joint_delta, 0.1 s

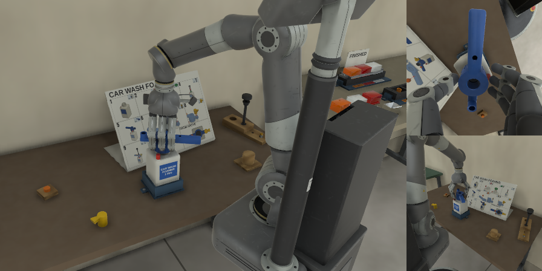R joints -20 5 -16 115 -18 71 -149, 491 38 202, 0 0 -100, -68 73 0, 68, tips 0 -47 176, 30 45 178, 0 45 178, -30 45 178. Torso joints 630. Base. Camera -362 815 911, 56 -64 -52, -73 -69 6

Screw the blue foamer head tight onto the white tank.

R500499500500500500501493t500505500i500495500m500495500r500495500 B500500500
